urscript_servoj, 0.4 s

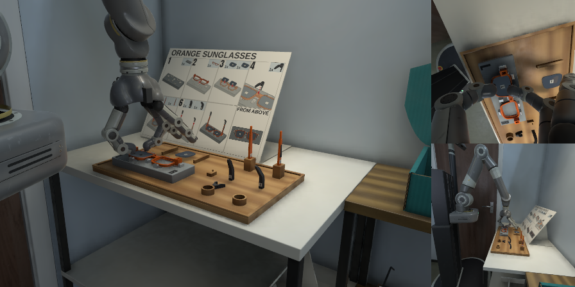R joints 9 17 2 136 -10 30 22, 428 -51 50, 2 -1 -100, 82 -57 3, 18, tips 0 -24 158, 30 121 161, 0 18 160, -30 124 157. Torso joints 734. Camera -272 -459 305, 91 29 -29, 31 -95 1
servoj([0.1574, 0.2955, 0.0271, 2.3726, -0.1713, 0.5206, 0.3798])
rq_move(225)
set_thumb([0.000, -0.024, 0.158])
set_index([0.030, 0.121, 0.161])
set_middle([0.000, 0.018, 0.160])
set_ring([-0.030, 0.124, 0.157])
set_torso([0.734])

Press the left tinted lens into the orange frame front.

servoj([0.0963, 0.2948, -0.0358, 2.3755, -0.1541, 0.5150, 0.5842])
rq_move(247)
set_thumb([0.000, -0.018, 0.158])
set_index([0.030, 0.124, 0.157])
set_middle([0.000, 0.010, 0.160])
set_ring([-0.030, 0.124, 0.158])
